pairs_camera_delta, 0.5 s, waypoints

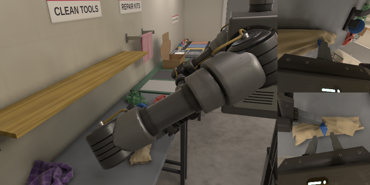R 86 206 990, -63 63 45, 24 -39 89, 40. L 17 217 1002, 23 33 92, 10 -94 31, 0. Base. Camera 637, -8 -92 -38

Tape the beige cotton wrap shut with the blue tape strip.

R: position x=+0 y=+0 z=+0 | L: position x=-5 y=-7 z=-13 rotation rx=+0.0 ry=+0.0 rz=+0.0 grip=+1 | base forward=+0 left=+0 turn_left=+0.0
